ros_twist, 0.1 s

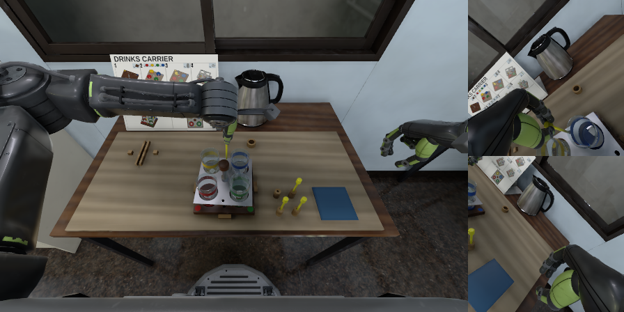R 384 -406 216, 0 0 -100, 97 26 0, 21, tips 15 29 124, 24 65 125, 6 65 125, -10 40 66, -21 39 59. L 480 17 189, 1 5 -100, -100 3 -1, 6, tips 15 -36 124, 23 -54 125, 7 -59 126, -10 -41 59, -21 -41 53. Base. Head 0 52. Camera 97 -2 585, 62 0 -78, 0 -100 0

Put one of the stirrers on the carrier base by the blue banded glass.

right_twist: {linear: {x: 0.000, y: 0.000, z: 0.000}, angular: {x: 0.00, y: 0.00, z: 0.00}}
right_gripper: {position: 0.021}
right_thumb: {thumb_x: 0.000, thumb_y: 0.000, thumb_z: 0.000}
right_index: {index_x: 0.000, index_y: 0.000, index_z: 0.000}
right_middle: {middle_x: 0.000, middle_y: 0.000, middle_z: 0.000}
right_ring: {ring_x: 0.000, ring_y: 0.000, ring_z: 0.000}
right_little: {little_x: 0.000, little_y: 0.000, little_z: 0.000}
left_twist: {linear: {x: 0.000, y: 0.001, z: -0.019}, angular: {x: 0.00, y: 0.00, z: 0.00}}
left_gripper: {position: 0.000}
left_thumb: {thumb_x: 0.000, thumb_y: 0.000, thumb_z: 0.000}
left_index: {index_x: 0.000, index_y: 0.000, index_z: 0.000}
left_middle: {middle_x: 0.000, middle_y: 0.000, middle_z: 0.000}
left_ring: {ring_x: 0.000, ring_y: 0.000, ring_z: 0.000}
left_little: {little_x: 0.000, little_y: 0.000, little_z: 0.000}
cmd_vel: {linear: {x: 0.000, y: 0.000}, angular: {z: 0.00}}
head: {pan: 0.00, tilt: 0.00}
